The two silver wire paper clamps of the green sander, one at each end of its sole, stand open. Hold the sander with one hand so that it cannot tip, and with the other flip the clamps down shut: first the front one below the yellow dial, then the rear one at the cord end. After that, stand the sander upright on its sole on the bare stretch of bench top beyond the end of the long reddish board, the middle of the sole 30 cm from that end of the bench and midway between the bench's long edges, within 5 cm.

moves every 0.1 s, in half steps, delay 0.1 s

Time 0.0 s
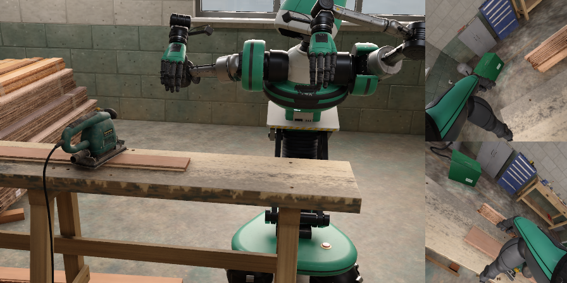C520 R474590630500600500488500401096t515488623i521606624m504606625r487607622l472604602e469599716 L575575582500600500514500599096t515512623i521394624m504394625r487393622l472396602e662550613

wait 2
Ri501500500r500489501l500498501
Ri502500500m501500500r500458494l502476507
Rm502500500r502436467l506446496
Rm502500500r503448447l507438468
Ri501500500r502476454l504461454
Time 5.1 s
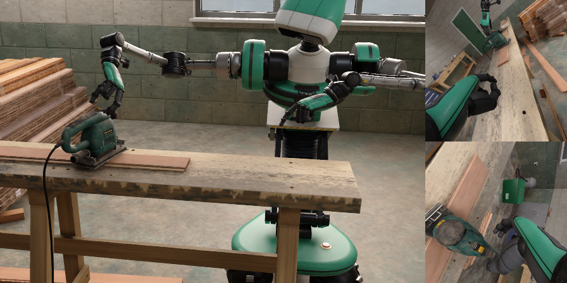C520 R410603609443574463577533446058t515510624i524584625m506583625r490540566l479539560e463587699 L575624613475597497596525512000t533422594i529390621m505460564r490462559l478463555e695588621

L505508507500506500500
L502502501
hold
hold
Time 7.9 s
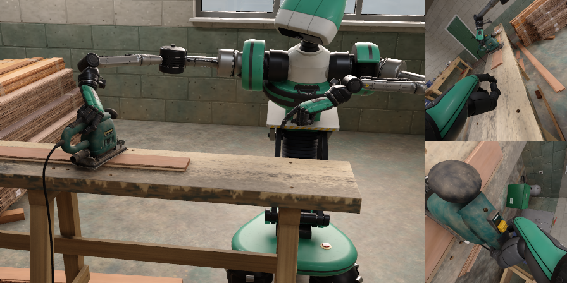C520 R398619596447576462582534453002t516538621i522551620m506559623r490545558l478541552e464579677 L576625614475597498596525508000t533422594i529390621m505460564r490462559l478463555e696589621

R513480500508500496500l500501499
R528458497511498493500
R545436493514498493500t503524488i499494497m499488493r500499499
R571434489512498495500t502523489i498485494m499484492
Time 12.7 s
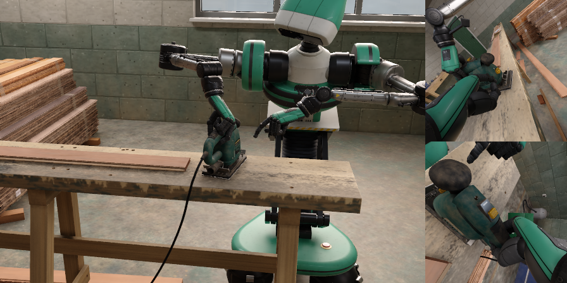C520 R503624584457585470589533468000t515542620i524552620m506554623r490544556l478542551e464576679 L554635616474597498596526507000t533422594i529390621m505460564r490462559l478463555e674594608

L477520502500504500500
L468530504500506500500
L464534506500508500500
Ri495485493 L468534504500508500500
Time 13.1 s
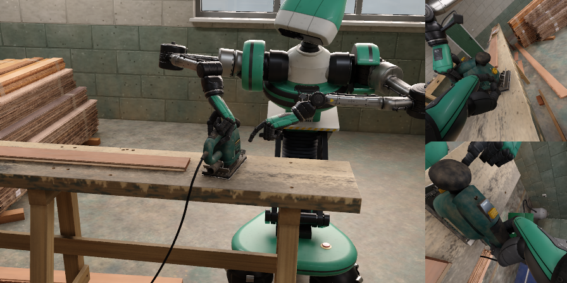C520 R503624584457585470589533468000t516542620i524552620m506554623r490544556l478542551e464576678 L547642617474597500597526502000t533422594i529390621m505460564r490462559l478463555e668598606

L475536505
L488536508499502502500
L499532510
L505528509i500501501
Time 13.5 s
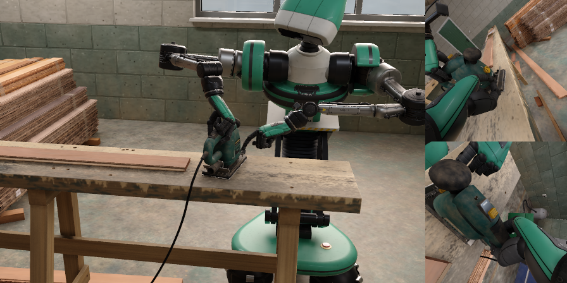C520 R503624584457585470589533468000t516542620i524552621m506554623r490544556l478542551e464576678 L544648618474596500596526501000t533422594i529390621m505460564r490462559l478463555e664602606

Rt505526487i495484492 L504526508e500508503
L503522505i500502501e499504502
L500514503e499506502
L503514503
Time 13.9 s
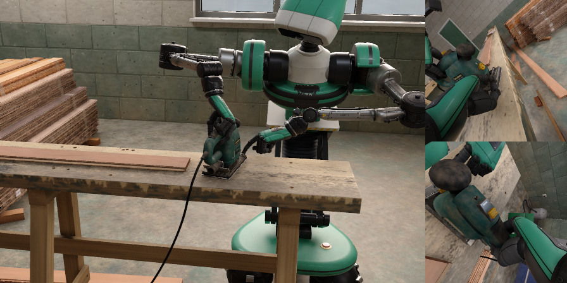C520 R503624584457585470589534468000t516542620i524552620m506554623r490544556l478542551e464576678 L545652619472596500596528501000t533422594i528388620m505460564r490462559l478463555e665604607

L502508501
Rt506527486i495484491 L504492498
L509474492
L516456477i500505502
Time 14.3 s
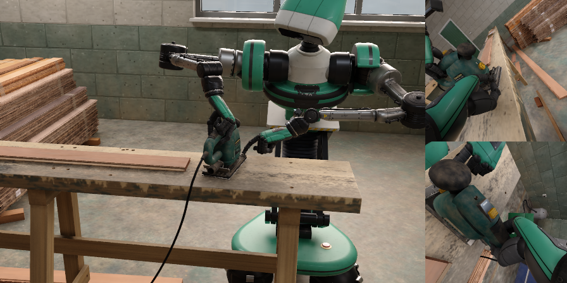C520 R503624584457585470589533468000t516542620i524552620m506554623r490544556l478542551e464576678 L546650618473596500596527501000t533422594i529390621m505460564r490462559l478463555e666603607

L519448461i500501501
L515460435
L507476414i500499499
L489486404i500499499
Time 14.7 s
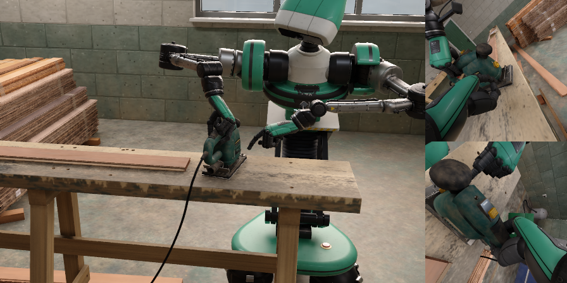C520 R503624584457585470589534468000t516542620i524552620m506554623r490544556l478542551e464576678 L548643605474596500596526501000t533422594i529391622m505460564r490462559l478463555e669595606

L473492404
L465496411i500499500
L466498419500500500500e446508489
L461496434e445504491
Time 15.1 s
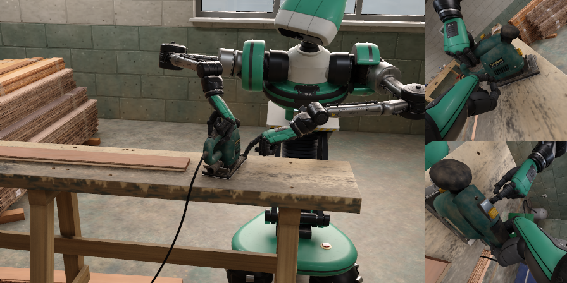C520 R503624584457585470589534468000t516542620i524551620m506554623r490544556l478542551e464576678 L541642583474597500597526501000t533422594i529390621m505460564r490462559l478463555e659597604

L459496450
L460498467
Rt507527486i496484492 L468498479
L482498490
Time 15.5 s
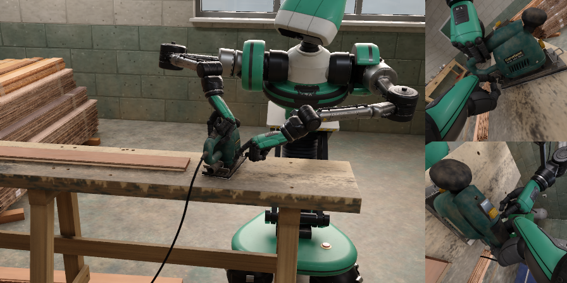C520 R503624584457585470589534468000t516542620i523552620m506554623r490544556l478542551e464576678 L533642577474597500597526501000t533422594i529390621m505460564r490462559l478463555e649598603

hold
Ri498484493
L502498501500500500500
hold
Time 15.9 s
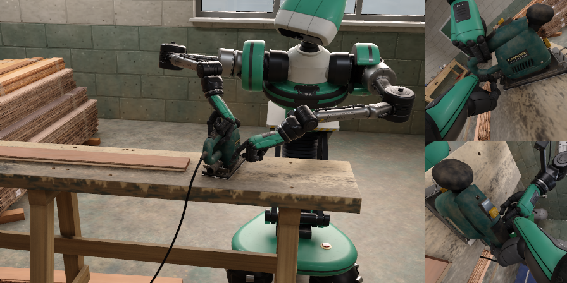C520 R503624585457585470589534469000t516542620i520553621m506554622r490544556l478542551e464576679 L533642576474597500597526501000t533422594i529390621m505460564r490462559l478463555e648598603

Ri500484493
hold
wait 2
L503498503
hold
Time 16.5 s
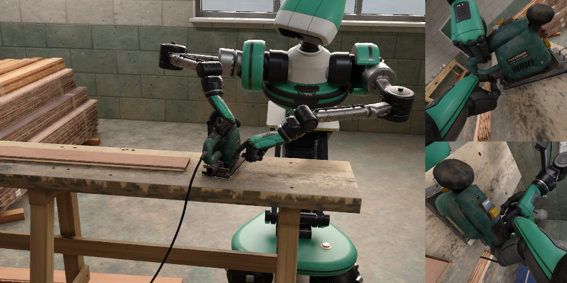C520 R503624585457585470589534469000t516542620i519554621m506554622r490544556l478542551e464576678 L533641576474597500597526501000t533422594i529390621m505460564r490462559l478463555e648598603

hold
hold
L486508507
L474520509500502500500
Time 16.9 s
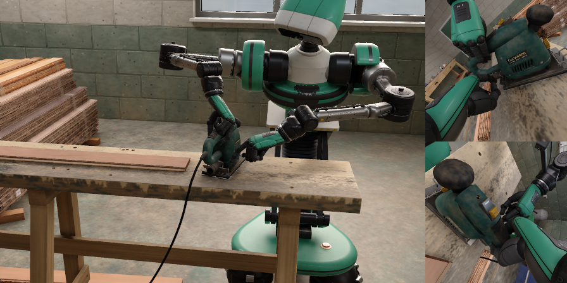C520 R503624585457585470589534469000t516542620i519554621m506554622r490544556l478542551e464576678 L532642577474597500597526501000t533422594i529390621m505460564r490462559l478463555e647598603

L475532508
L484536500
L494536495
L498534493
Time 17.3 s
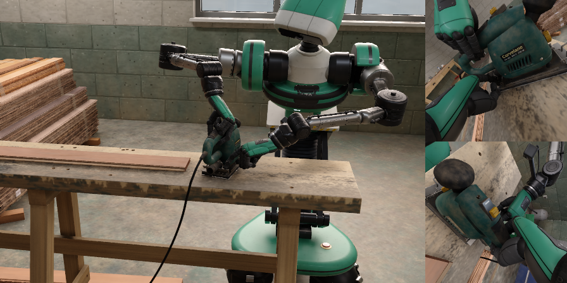C520 R503624585457585470589534469000t516542620i519554621m506554622r490544556l478542551e464576678 L528649577474597501597526500000t533422594i529389621m505460564r490462559l478463555e642603604

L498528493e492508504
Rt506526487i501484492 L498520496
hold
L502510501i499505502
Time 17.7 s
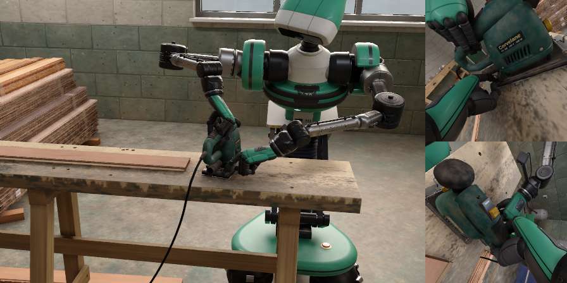C520 R503624584457585470589534469000t517542620i523552621m506554622r490544556l478542551e464576678 L527654576473596501596527501000t533422594i528387620m505460564r490462559l478463555e641605604

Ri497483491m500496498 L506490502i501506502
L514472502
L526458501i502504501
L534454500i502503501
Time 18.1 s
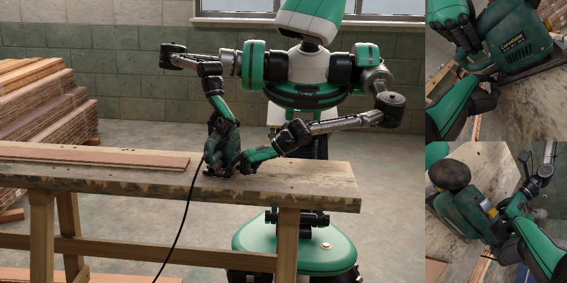C520 R503624584457585470589534469000t517542620i522553620m506554623r490544556l478542551e464576678 L530649576474597500597526500000t533422594i529392622m505460564r490462559l478463555e644602604

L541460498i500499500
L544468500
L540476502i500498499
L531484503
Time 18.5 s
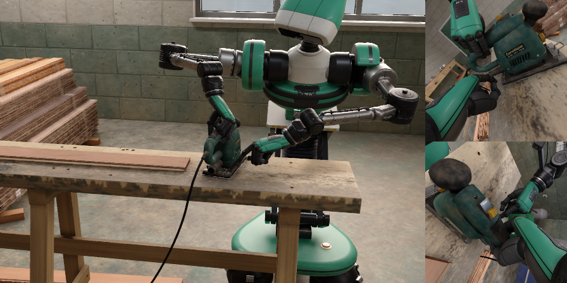C520 R503624584457585470589534469000t517542620i522553620m506554623r490544556l478542551e464576678 L539643575474597500597526500000t533422594i529391622m505460564r490462559l478463555e653600603

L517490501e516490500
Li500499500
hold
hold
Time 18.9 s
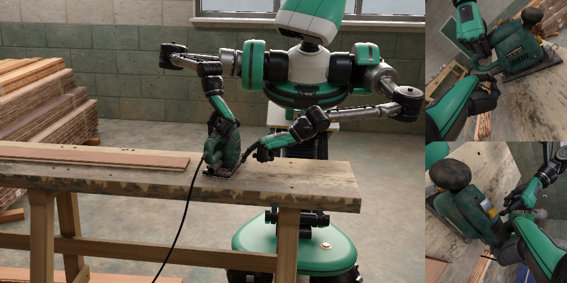C520 R503624584457585470589534469000t517542620i522553620m506554623r490544556l478542551e464576678 L541641575474597500597526500000t533422594i529390621m505460564r490462559l478463555e655598603

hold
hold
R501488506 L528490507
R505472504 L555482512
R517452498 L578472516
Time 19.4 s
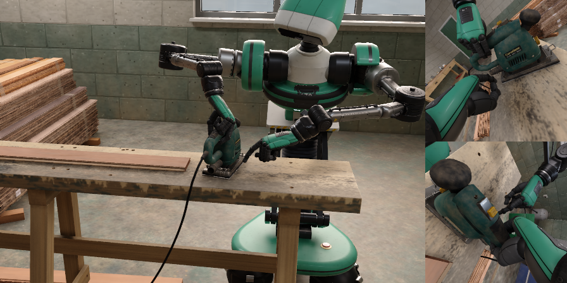C520 R504622585457585471589534469000t518543620i522554621m506554623r490544556l478542551e464575678 L548639577474597500597526500000t533422594i529390621m505460564r490462559l478463555e661598604

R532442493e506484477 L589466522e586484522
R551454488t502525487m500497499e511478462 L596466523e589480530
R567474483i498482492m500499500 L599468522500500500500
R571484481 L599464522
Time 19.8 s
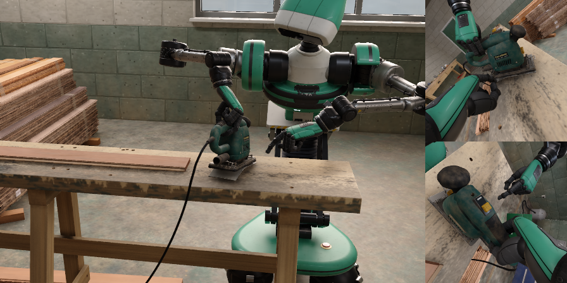C520 R515615581456584470588535468000t521543620i520556622m506553622r490544555l478542551e467571671 L568632581473596499596527500000t533422594i529390621m505460564r490462559l478463555e680594611

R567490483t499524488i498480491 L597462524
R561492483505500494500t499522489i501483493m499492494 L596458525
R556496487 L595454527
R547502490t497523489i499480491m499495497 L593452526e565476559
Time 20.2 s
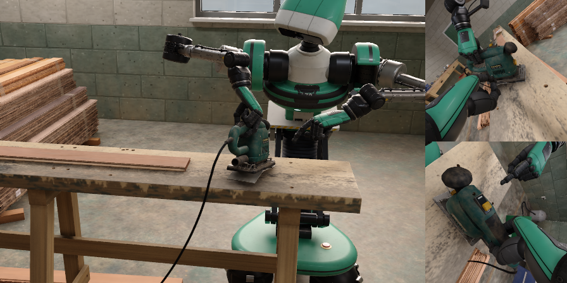C520 R526616577456585471588535469000t522543620i520557622m505551620r490544556l478542551e472565661 L586624585473596499596527500000t533422594i529390621m505460564r490462559l478463555e696592622

R540510492 L590450526
R529518496 L583448525
R518524500 L576450524
R510526503 L564458520
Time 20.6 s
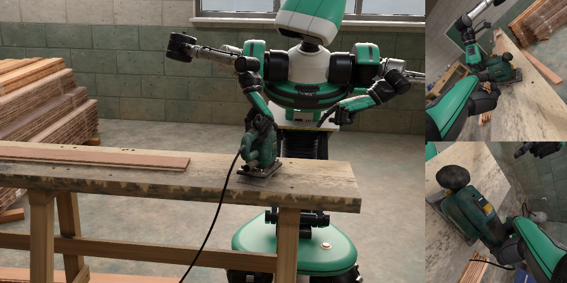C520 R532621575457585471589535469000t519543621i521555622m505552622r490545557l478542551e475564656 L606613591474596499596526500000t533422594i529390621m505460564r490462559l478463555e708588636

R505524504t499524488m500494496 L550468515
R503516503 L528482510
R502512504 L509492505
R502506507
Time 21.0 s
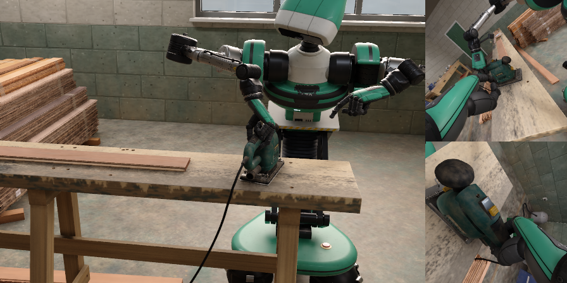C520 R533624575457586471589534469000t517543621i521554621m505553622r490544556l478542551e475565655 L610610592474596499596526500000t533422594i529390621m505460564r490462559l478463555e711586641

hold
hold
hold
hold
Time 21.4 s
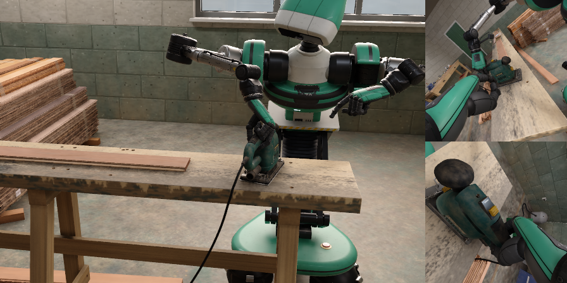C520 R533624575458586472589533469000t516542621i521554621m505553622r490544556l478542551e475565655 L610610592474597500597526500000t533422594i529390621m505460564r490462559l478463555e711586641

hold
hold
hold
hold
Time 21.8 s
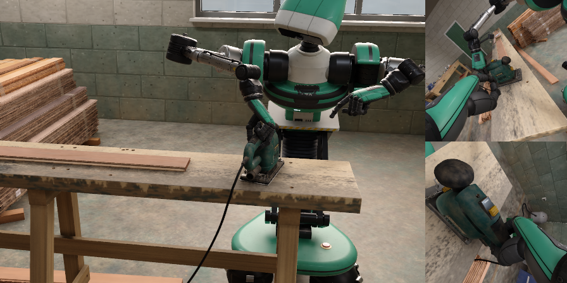C520 R533624575458586472589533469000t516542621i521554621m505553622r490544556l478542551e475565655 L610610592474597500597526500000t533422594i529390621m505460564r490462559l478463555e711586641

hold
hold
hold
hold
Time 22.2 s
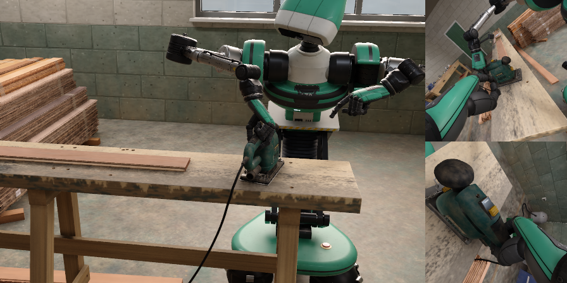C520 R533624575458586472589533469000t516542621i521554621m505553622r490544556l478542551e475565655 L610610592474597500597526500000t533422594i529390621m505460564r490462559l478463555e711586641

hold
hold
hold
Rt500523488i499482491
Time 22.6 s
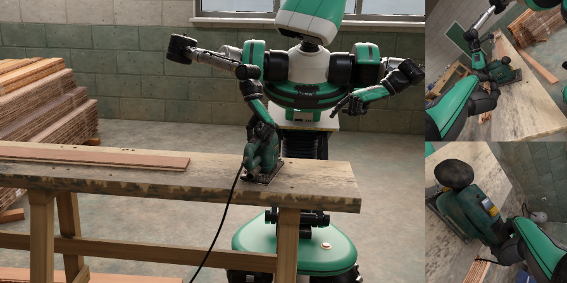C520 R533624575458586472589533469000t516542621i521554621m505553622r490544556l478542551e475565655 L610610592474597500597526500000t533422594i529390621m505460564r490462559l478463555e711586641

hold
R503490503501500498500
hold
hold
hold
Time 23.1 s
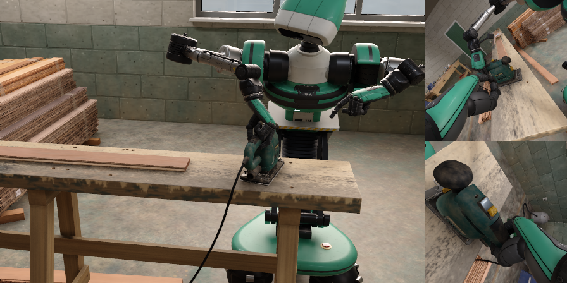C520 R533624575458586472589533469000t516542620i521554621m505553622r490544556l478542551e475565655 L610610592474597500597526500000t533422594i529390621m505460564r490462559l478463555e711587641

R500492503
R503490503501500498500
hold
hold
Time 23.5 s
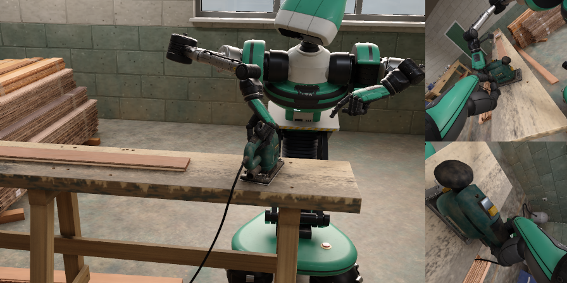C520 R533624575458586473589534469000t516542620i521554621m505553622r490544556l478542551e475565655 L610610592474597500597526500000t533422594i529390621m505460564r490462559l478463555e711586641

hold
R500500503498500499500t500521490i499484492m500495497
Rt500510496i500493497m500498499
R500498503t500499500i499500500m500501500r500500501
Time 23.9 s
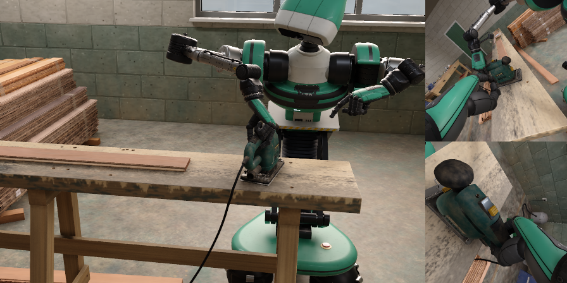C520 R533624575458586472589533469000t516542621i522553621m505553622r490544556l478542551e475565655 L610610592474597500597526500000t533422594i529390621m505460564r490462559l478463555e711586641

Rt500499500i499501501r500501500
Rt500499500i499501501m500502500r500501500
Rt500499500i500501500m500502500r500500499
Rt500497500i500502499m500504499r500499500
R500498503500500500500t499485502i501514502m500516501r500497503l500498504
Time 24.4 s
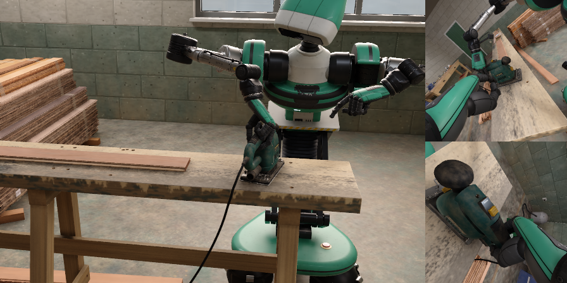C520 R533624575458586472589533469003t516539621i521558622m505556623r490545556l478542551e475565655 L610610592474597500597526500000t533422594i529390621m505460564r490462559l478463555e711586641

R500498503t499479503i502524503m500523501r500496505l500499503
Rt499483503i502522503m500522502r500498504l501498506
Ri502509501m501509501r500498504l501500503
Rt500496501i501499500m501500501r500498504l500500503
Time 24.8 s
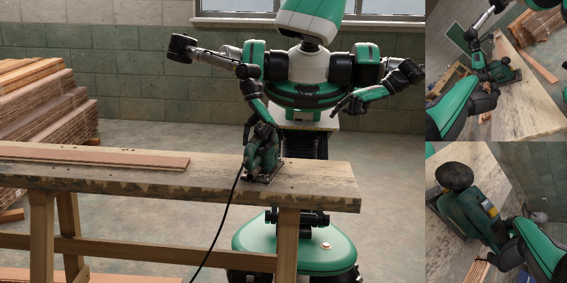C520 R533624575458586472589533469045t515520624i523580625m506579625r490541561l478540556e475565655 L611610592474596500596526500000t533422594i529390621m505460564r490462559l478463555e711586641

Rt500498500i501496500r500498505l500500502
R503496505499500502500t500493500i500503500m500503500r500500504
R510490513t500493500i500505500m500506500r500500504
R519470518499500502500r500501504l500500501
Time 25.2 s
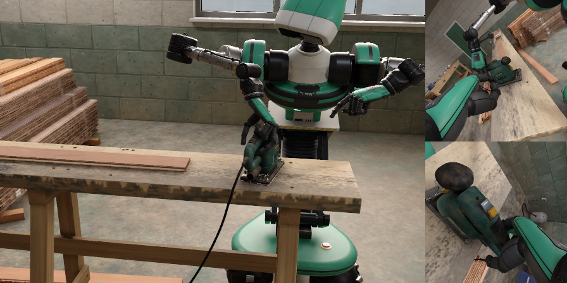C520 R534623576458586471589534469052t515514624i524581625m506581625r490540566l478540558e475564656 L610610592474597500597526500000t533422594i529390621m505460564r490462559l478463555e711587641

R527448520t500497500r500501501
R521430531i500501500r500501499
R508420543t500499500l501499501
R480424551
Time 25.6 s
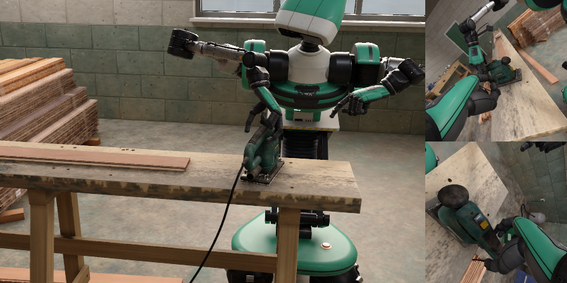C520 R538609583457585471589534469057t515511624i524583625m506583625r490540567l478539559e475559659 L611610592474596500596526500000t533422594i529390621m505460564r490462559l478463555e711586641

R454438555e468516560
R446454552
R451466543
R470476527
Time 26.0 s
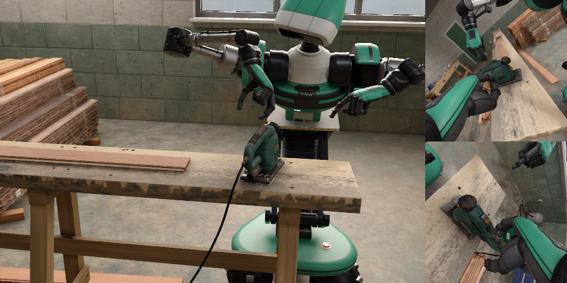C520 R528598593458586470589533469058t515510624i524583625m506583625r490540567l479539560e469563671 L610610592474597500597526500000t533422594i529390621m505460564r490462559l478463555e711587640

R487490513
hold
hold
hold
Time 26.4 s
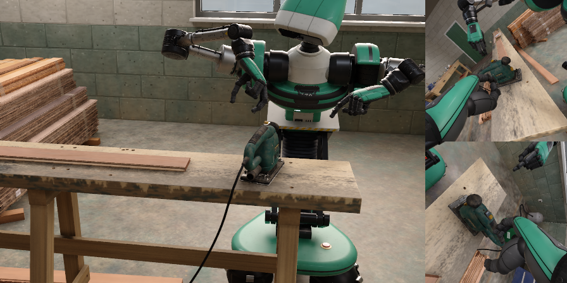C520 R527597595458586471589534469058t515510624i524583625m506583625r490540567l479539560e468564673 L611610592474596500596526500000t533422594i529390621m505460564r490462559l478463555e711587640

R500500500
hold
hold
hold
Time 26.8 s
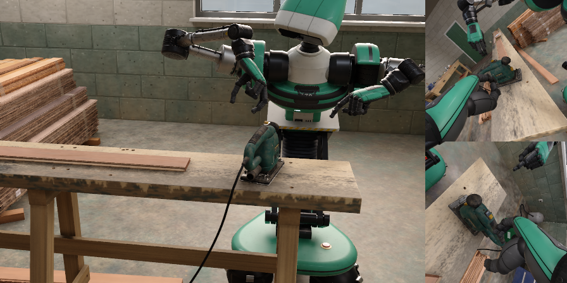C520 R527597595457586471589534469058t515510624i524583625m506583625r490540567l479539560e468564672 L610610592474597500597526500000t533422594i529390621m505460564r490462559l478463555e711587640

hold
hold
hold
hold
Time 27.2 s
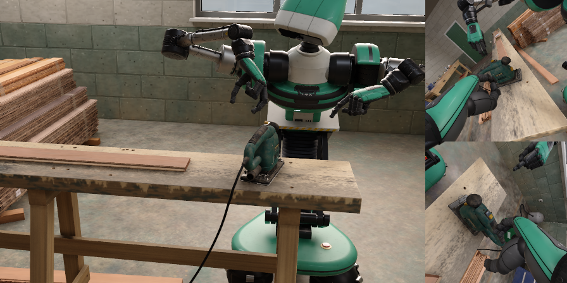C520 R527597595457586471589534469058t515510624i524583625m506583625r490540567l479539560e468564672 L610610592474597500597526500000t533422594i529390621m505460564r490462559l478463555e711587640

done
